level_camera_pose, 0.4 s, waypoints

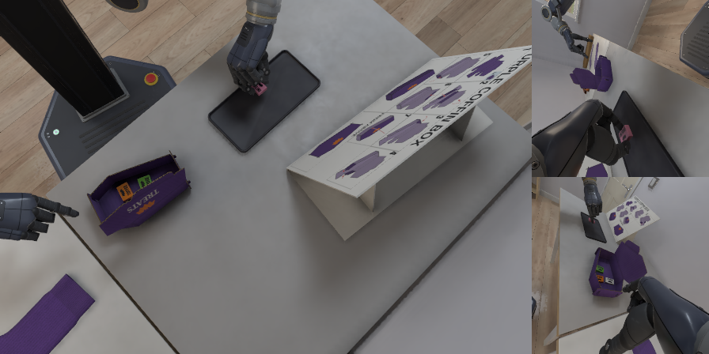R -410 814 146, 9 100 0, 100 -9 3, 71, tips 15 -12 123, 15 105 124, 6 43 74, -10 40 66, -22 39 59. L -18 870 437, 33 86 -38, 76 -1 65, 10, tips 15 -30 124, 16 -66 125, 7 -44 64, -10 -41 57, -21 -41 52. Base. Camera 916, 0 97 26, 100 0 0
R397703286509600500600491503071t500500500i500500500m500500500r500500500l500500500 L495718359533586462576499565010t500500500i500500500m500500500r500500500l500500500 B500500500

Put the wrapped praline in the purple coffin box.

Ri501500500r500499499 L480710345530587460581499559000t500496499i500504499m500500503r500499502l500499501
